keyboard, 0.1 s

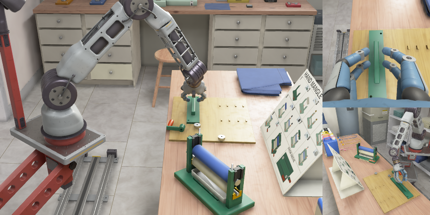R 139 859 1703, 5 76 64, 100 0 -8, 28, tips 19 -22 146, 18 22 146, -18 23 147, -18 -23 147. Base. Camera 947, -1 47 88, 100 1 0

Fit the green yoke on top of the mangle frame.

> d1 f6 w2
